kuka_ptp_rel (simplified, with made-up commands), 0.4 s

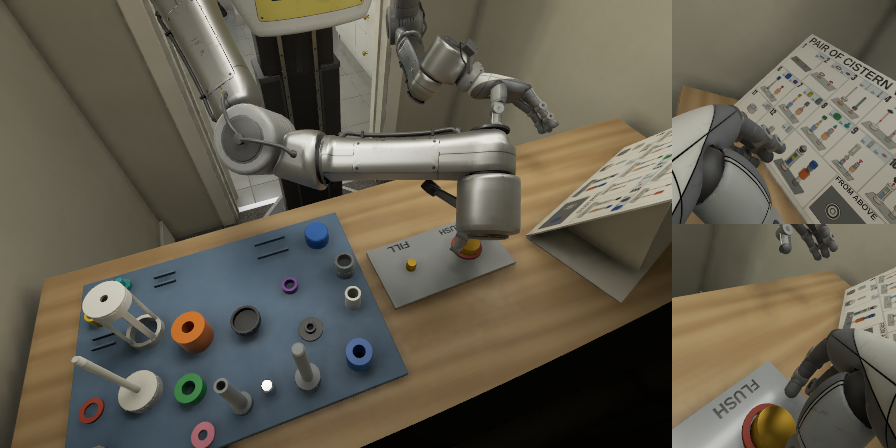R joints 54 2 -48 69 75 -81 -49, 554 159 51, -11 -6 -99, -37 93 -1, 35, tips 14 16 127, 16 86 128, 7 48 69, -11 46 61. L joints -32 18 -20 132 -54 -60 142, 399 362 132, 89 -6 -46, -7 -100 0, 104, tips 9 10 133, 25 -112 135, 6 -113 135, -11 -113 131. Torso joints 785. Base. Camera 845 -191 600, -59 18 -79, 33 94 -3

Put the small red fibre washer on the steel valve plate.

R: PTP_REL {A1 -4.60, A2 12.39, A3 3.66, A4 17.27, A5 0.41, A6 -1.52, A7 10.57}
R: GRIP(36.9)
R: SET_thumb({thumb_x -0.2, thumb_y -1.7, thumb_z 0.0})
R: SET_middle({middle_x 0.0, middle_y 0.2, middle_z 6.6})
R: SET_ring({ring_x 0.0, ring_y -1.2, ring_z 7.3})
L: PTP_REL {A1 0.06, A2 0.07, A3 0.04, A4 0.18, A5 0.21, A6 -0.15, A7 -0.18}
SET_torso({t1 -1.2})
